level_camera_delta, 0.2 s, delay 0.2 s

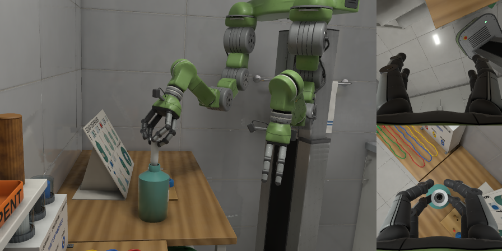R -97 262 1061, -34 83 -45, -83 -3 56, 18, tips 19 -17 147, 18 17 146, -18 18 147, -18 -18 147. L 261 322 967, -7 100 -4, 26 6 97, 126, tips 18 74 147, 18 -74 147, -18 -74 147, -18 74 147. Base. Camera 1308, 1 20 98, 100 -5 0

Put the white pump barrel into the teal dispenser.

R500551499500500500501t500500500i500500500m500490496r500510496 L500501499 B500500500
